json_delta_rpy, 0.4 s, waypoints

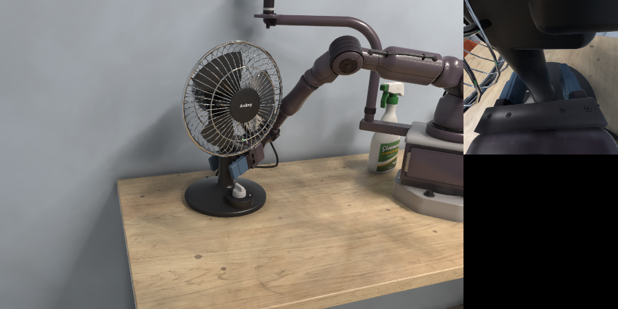R 274 -495 89, 91 -27 -31, -28 -96 -1, 61. Camera 1136 -37 496, -83 -42 -36, -46 89 2

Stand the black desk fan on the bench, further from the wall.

{"arm": {"position": {"x": 2.1, "y": -0.3, "z": 0.5}, "rotation": {"roll": -0.3, "pitch": -0.5, "yaw": 0.0}, "grip": 0.22}}
